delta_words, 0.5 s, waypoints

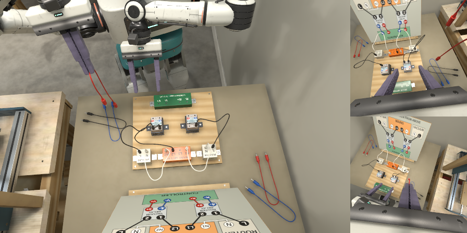R -243 489 359, 11 94 -33, -96 1 -27, 2. L -116 695 420, 3 84 -54, -100 0 -7, 70. Base. Camera 930, -2 91 40, 100 2 0

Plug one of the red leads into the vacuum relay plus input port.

R right 0 tipaway 0 close 1 L right 0 B500500500
